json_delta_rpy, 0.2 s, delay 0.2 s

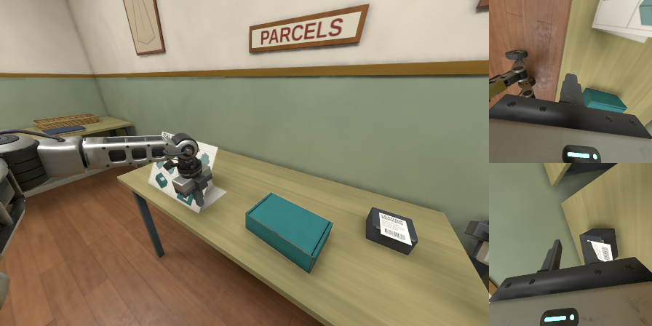R 568 -390 204, 78 -34 -53, -49 22 -85, 35. L 473 327 157, 10 -2 -99, 97 -24 10, 0. Base. Camera 126 33 526, 83 32 -46, 36 -93 0

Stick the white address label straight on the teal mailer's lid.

{"base": {"forward": -28.6, "left": -1.3, "turn_left": 4.1}}
